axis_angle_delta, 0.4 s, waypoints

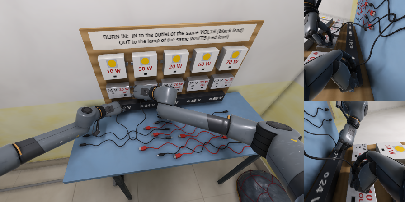R 655 80 178, 73 13 -68, 2 98 21, 1, tips 16 33 107, 25 56 110, 6 45 64, -14 43 56. L 629 217 73, 67 9 -73, -33 93 -19, 1, tips 17 -33 107, 25 -57 109, 6 -45 64, -14 -43 56. Base. Camera 123 1 672, 70 2 -71, 3 -100 0

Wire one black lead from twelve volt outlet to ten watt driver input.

right position: 0.3 0.0 0.0; gripper: 0.0; thumb: 0.0 0.1 0.0; index: 0.0 -0.1 0.0; middle: 0.0 0.0 0.1; ring: 0.0 0.0 0.1
left position: 0.4 0.1 0.0; gripper: 0.0; thumb: 0.0 -0.1 0.0; index: 0.0 0.1 0.0; middle: 0.0 0.0 0.0; ring: 0.0 0.0 0.0
base: 0.0 0.0 0.0
